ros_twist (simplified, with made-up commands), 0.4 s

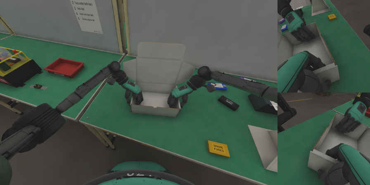R 417 -205 27, -36 1 -93, 5 100 -1, 7, tips 18 38 121, 23 60 124, 4 60 123, -12 61 121, -28 64 109. L 437 30 34, -36 4 -93, 8 100 1, 17, tips 17 -31 124, 21 -61 125, 4 -64 125, -12 -64 121, -27 -63 110. Base. Head 0 46. Camera 117 0 529, 63 0 -77, 0 -100 0

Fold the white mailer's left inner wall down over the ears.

right_twist: {linear: {x: 0.000, y: 0.000, z: 0.000}, angular: {x: 0.00, y: 0.00, z: 0.00}}
right_gripper: {position: 0.000}
right_thumb: {thumb_x: 0.002, thumb_y: -0.003, thumb_z: -0.001}
right_index: {index_x: 0.000, index_y: 0.000, index_z: 0.000}
right_middle: {middle_x: 0.000, middle_y: 0.000, middle_z: 0.000}
right_ring: {ring_x: 0.000, ring_y: 0.000, ring_z: 0.000}
right_little: {little_x: 0.000, little_y: 0.000, little_z: 0.000}
left_twist: {linear: {x: 0.000, y: -0.002, z: -0.003}, angular: {x: 0.07, y: -0.02, z: -0.01}}
left_gripper: {position: 0.000}
left_thumb: {thumb_x: 0.004, thumb_y: -0.031, thumb_z: -0.012}
left_index: {index_x: -0.001, index_y: 0.014, index_z: -0.006}
left_middle: {middle_x: 0.001, middle_y: 0.009, middle_z: -0.003}
left_ring: {ring_x: 0.000, ring_y: 0.007, ring_z: -0.001}
left_little: {little_x: 0.000, little_y: 0.007, little_z: -0.003}
cmd_vel: {linear: {x: 0.000, y: 0.000}, angular: {z: 0.000}}
head: {pan: 0.00, tilt: 0.00}
